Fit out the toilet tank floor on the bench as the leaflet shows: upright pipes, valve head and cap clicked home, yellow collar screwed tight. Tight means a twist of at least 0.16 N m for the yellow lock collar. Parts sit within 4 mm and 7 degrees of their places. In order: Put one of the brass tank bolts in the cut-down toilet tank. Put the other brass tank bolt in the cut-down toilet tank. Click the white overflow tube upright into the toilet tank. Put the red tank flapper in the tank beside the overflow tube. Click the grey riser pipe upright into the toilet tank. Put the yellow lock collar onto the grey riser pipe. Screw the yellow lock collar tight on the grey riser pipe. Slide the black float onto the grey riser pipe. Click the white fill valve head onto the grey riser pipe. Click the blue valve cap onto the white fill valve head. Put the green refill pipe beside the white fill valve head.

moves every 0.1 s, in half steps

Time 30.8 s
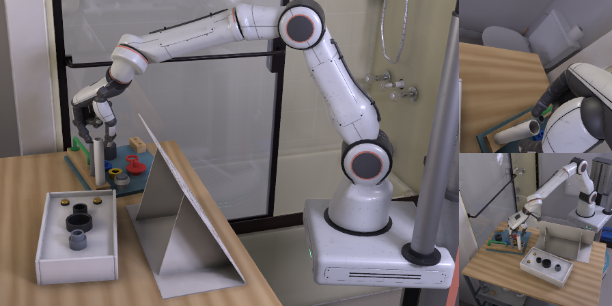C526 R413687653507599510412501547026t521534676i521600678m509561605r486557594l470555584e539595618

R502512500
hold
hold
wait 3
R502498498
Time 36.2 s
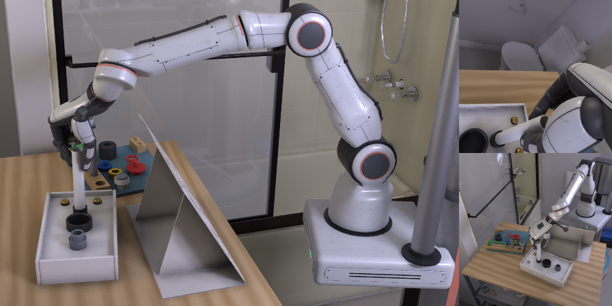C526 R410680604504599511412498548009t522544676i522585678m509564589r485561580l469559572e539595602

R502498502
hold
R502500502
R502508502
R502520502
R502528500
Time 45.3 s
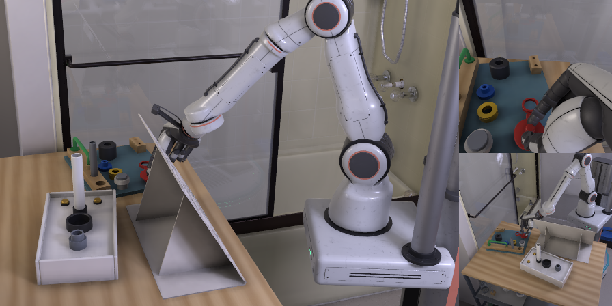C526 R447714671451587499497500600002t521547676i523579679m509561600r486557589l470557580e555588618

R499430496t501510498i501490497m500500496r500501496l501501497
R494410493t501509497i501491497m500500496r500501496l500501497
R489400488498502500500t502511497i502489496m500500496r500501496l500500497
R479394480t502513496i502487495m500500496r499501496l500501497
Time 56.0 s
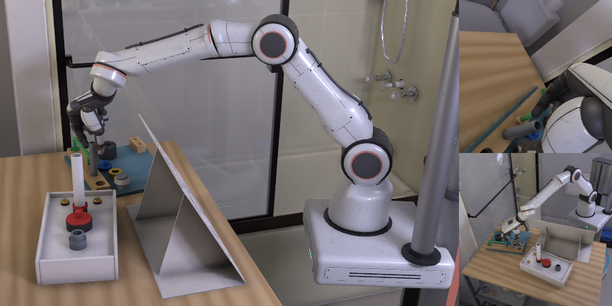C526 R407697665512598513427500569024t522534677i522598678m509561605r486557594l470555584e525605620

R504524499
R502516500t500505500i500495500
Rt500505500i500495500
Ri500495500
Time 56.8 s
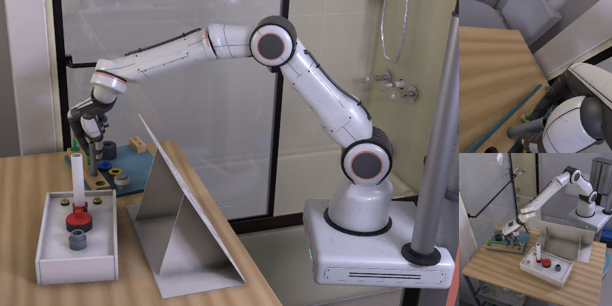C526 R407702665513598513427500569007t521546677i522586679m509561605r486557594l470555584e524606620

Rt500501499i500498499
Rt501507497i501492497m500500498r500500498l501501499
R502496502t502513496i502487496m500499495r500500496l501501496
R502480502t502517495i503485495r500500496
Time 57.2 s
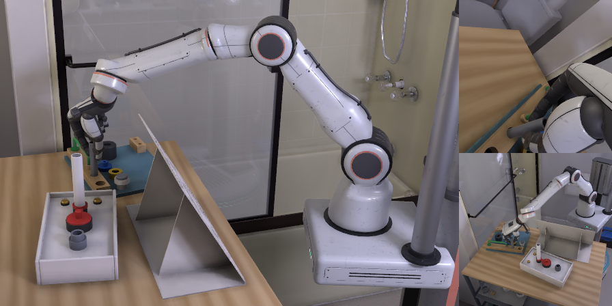C526 R407702665513598513427500569004t521547676i522583678m509561603r486557592l470556583e524606620

R503458497500498500500m500500495r500500496l501501496
R510436481500494500500i502485494m500500495r500500496l501501497
R518426461500488500500i502485495r500501496l501501497
R529432438500482500500m500500496r500501496l500501497
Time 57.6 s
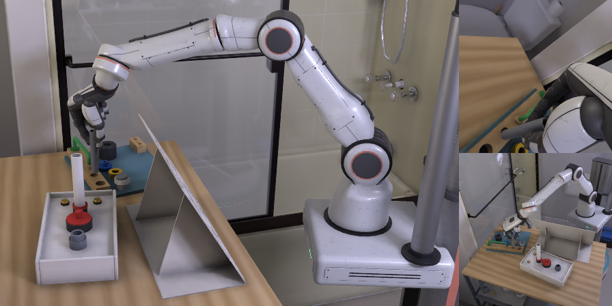C526 R409690661512598513424500565003t521548676i523582678m509561597r486557587l470557578e530601618

R535442420500476500500t502517495m500500496r500501496l500501497
R534452408500472500500
R533456404500470500500m500500496r500501496l500501497
R531464403500470498500
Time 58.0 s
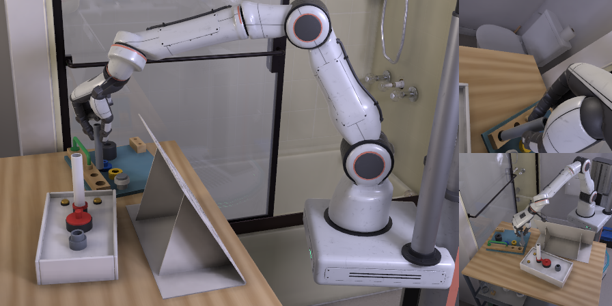C526 R416679642508598517413499549003t521548676i523583678m509561593r486558582l469558574e543592613

R528464399500468498500m500501497r499502498l500501498
R524470398500466500500
R522472399500464500500m500502498r499502499
R519476397498464498500
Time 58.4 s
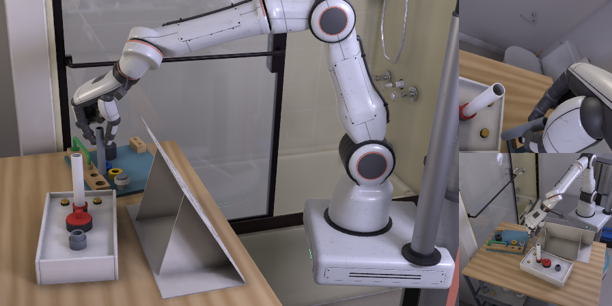C526 R421673623504598520404498528003t521548676i523583678m509562590r486560580l469559573e554588608

R513480396498464498500
R507484396498466500500
R503488395498466500500
R498494394498468500500
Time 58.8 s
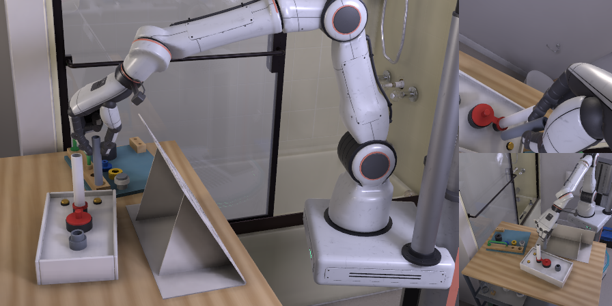C526 R423669598498598521400498499004t521548676i523583678m509564589r485560580l469559573e558586606

R490502394498470500500
R481514398498472500500
R476524405498474500500
R476532430496480501500t503516496r500501499
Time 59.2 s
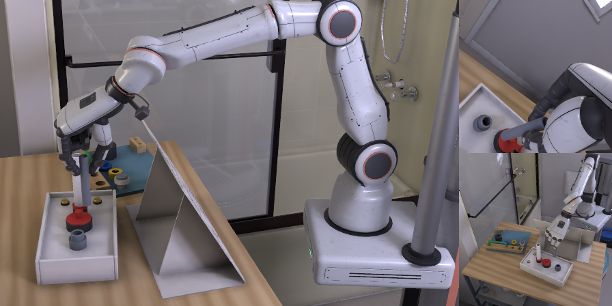C526 R419671575494598521402498478004t521548676i523583678m509564589r485560580l469559573e553588601

R481536455496486501500
R489534478497492503500
R496528493
R500516502
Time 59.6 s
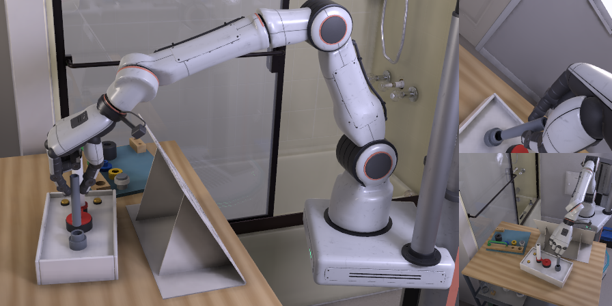C526 R417679569492598519404498472004t522548677i523583678m509564589r486561580l469559572e549590599

hold
hold
hold
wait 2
R501498504
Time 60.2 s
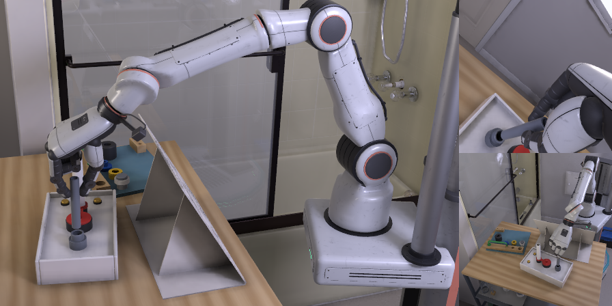C526 R416680569491598519404497472004t522548677i523583678m509564589r486561580l469559572e549590599

hold
hold
hold
R503504503497500497500
R501510504497500495500
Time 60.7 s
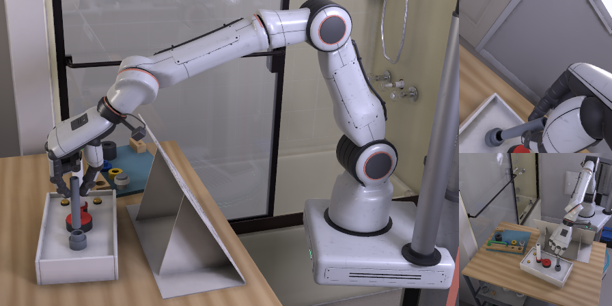C526 R416680569492598518404498472004t522548677i523583678m509564589r486561580l469559572e548591600

R501514504497500497500
R502514502
R502512502
R502508502
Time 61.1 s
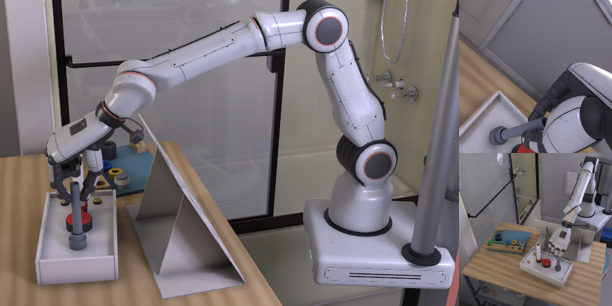C526 R416683569494598517404499472004t522548677i523583678m509564589r486561580l469559572e547591599

R502504502
hold
hold
R502514502
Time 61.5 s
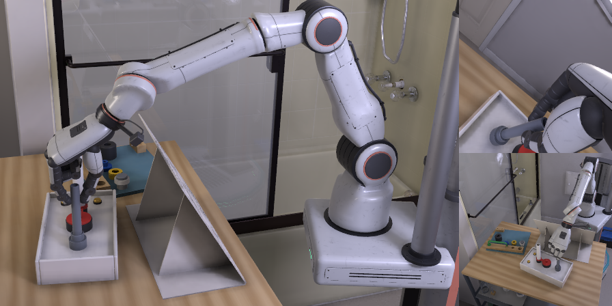C526 R416684569494598517404499472004t522548677i523583678m509564589r486561580l469559572e546591599

R502530502
R502538502
R502532502
R504538501
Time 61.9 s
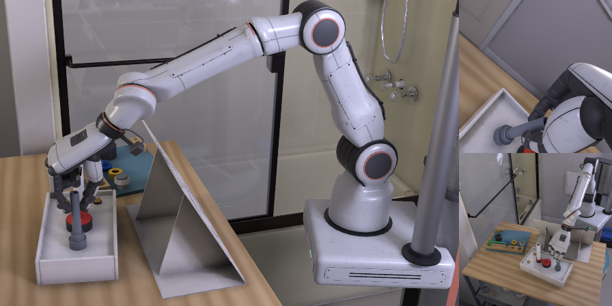C526 R416690569493598517404498472004t521548677i523583678m509564589r486561580l469559572e545592599

R505552503
R503546503
R507554505t501517495
R507554503
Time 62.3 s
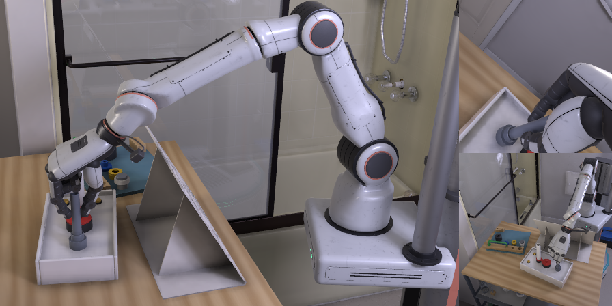C526 R416693569492598517404497471005t522546677i523581677m509565586r486561580l469559572e543593599

hold
R509552504
hold
R509548504
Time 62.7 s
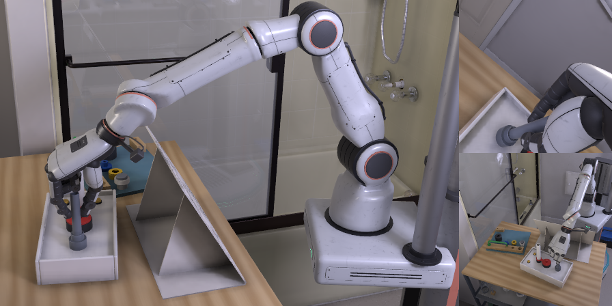C526 R415693569492598516404497471006t521545677i523580677m509565585r486561580l469559572e543593599

R509526504
R509504504
R507494505
R507490503
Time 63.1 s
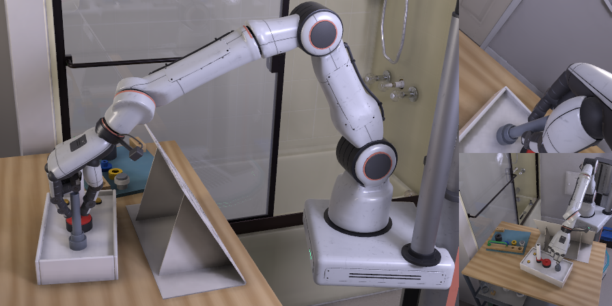C526 R416692569494598517404499472005t521547677i523582678m509564588r486561580l469559572e544593599

hold
R505490503
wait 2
R502494502t501507498i501492498
R502496502t500499500i500499500
R502498502t500499500i500501500
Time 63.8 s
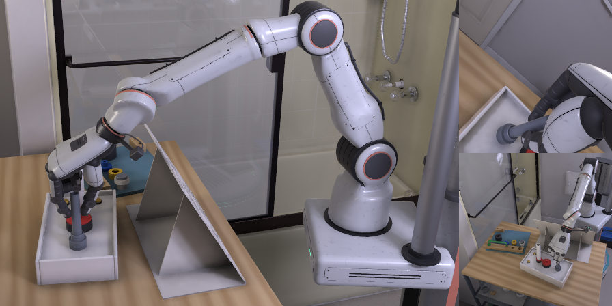C526 R416692569494598517404499472005t522547677i523584679m509564588r486561580l469559572e544592599

Rt500498500i500501500
Rt500498500i500501500
Rt500497500i500502500
Rt500493500i499509499m500499506r500497504l501497503
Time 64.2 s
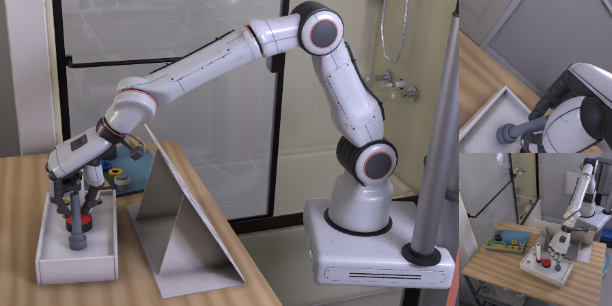C526 R416692569494598517404499472009t521545677i523586679m509564589r486561580l469559572e544592599

R502492502t500488500i498514499m500499507r501495505l501497505
R502474502t500485500i499517500m499498514r500498508l501497508
R503452505498502500500t500488500i499512500m499500509r500499505
R504426519494504499500m499502506r500499505l501499504
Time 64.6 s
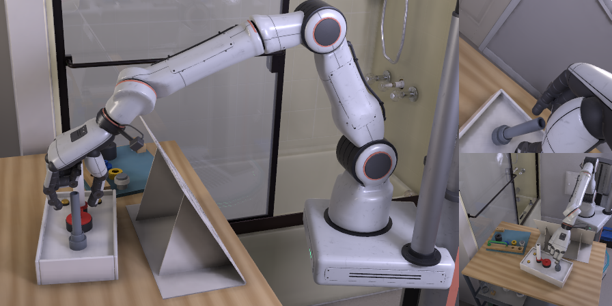C526 R416685570494599516404499473034t521529677i522605678m509562602r486557588l470556580e546592599

R503416540491506498500m500500503r500500503l500500503
R503420567489508496500m500500502r500500503
R506438587487510495500m500499502r500500503l500500502
R507454601485512495500r500500503l501500502
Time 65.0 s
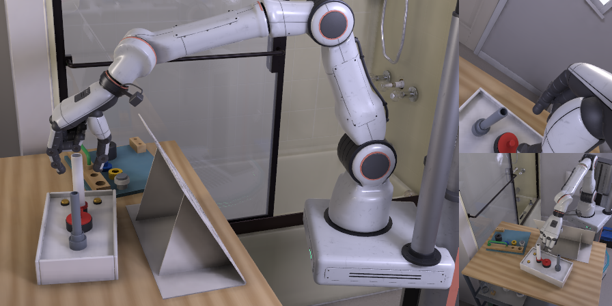C526 R417670584497600507402499479036t521527677i521606678m509562605r486556592l469555583e551589605

R507470609485512497500
R508484613485512497500m500500501
R508496613483512498500
R508504613483514498500
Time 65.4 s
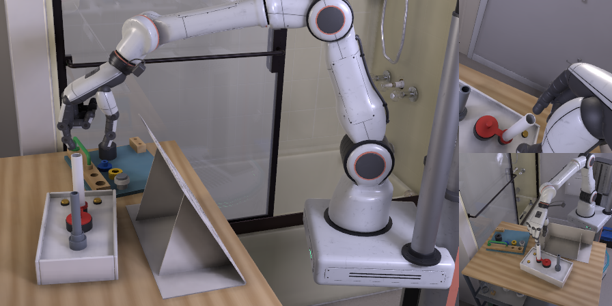C526 R418668608499600495401498488036t521527677i521606678m509562605r486557594l470555585e553588611

R509512611483514498500
R509518611481514498500
R509526609481514498500
R508532607483514498500
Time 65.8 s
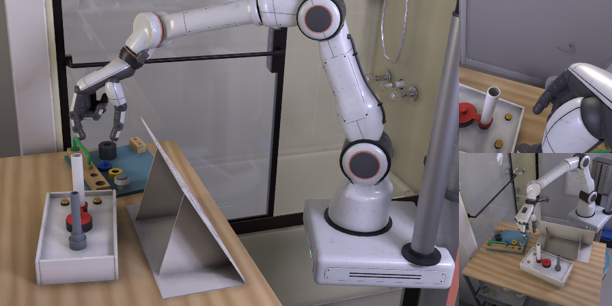C526 R419672631500598480400499499036t521527677i521606678m509562605r486557594l470555585e550590619

R509536603484514500500
R509544603482514502500
R508550599482514502500
R510556596484514502500
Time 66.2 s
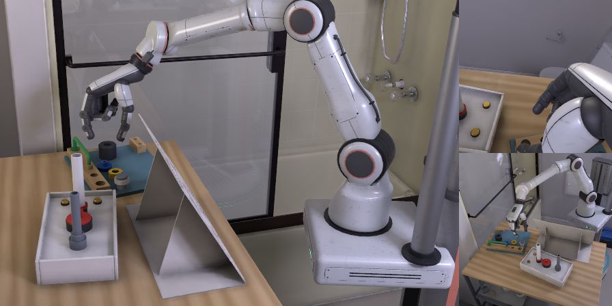C526 R420682652497594467400500509036t521527677i521606678m509562605r486557594l470555585e545594629

R508560590486514501500
R510566586486514501500
R508574578486512503500
R507582568486510503500
